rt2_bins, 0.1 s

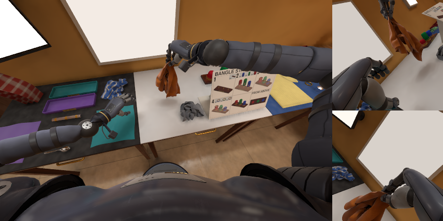R 571 -44 1118, 39 30 -87, 70 52 49, 0, tips 16 39 126, 22 52 126, 6 53 127, -12 47 122, -27 49 109. L 468 170 929, 51 -36 -78, -65 42 -63, 62, tips 15 -8 124, 21 -85 125, 4 -86 125, -12 -86 122, -27 -86 110. Base. Head -3 58. Camera 119 -4 1427, 53 -3 -85, -5 -100 0

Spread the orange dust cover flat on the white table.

0 128 129 131 128 128 128 255 128 128 128 128 128 128 128 128 128 128 128 128 128 128 128 128 127 128 127 124 126 90 128 128 128 128 128 128 128 128 128 128 128 128 128 128 128 128 128 128 128 128
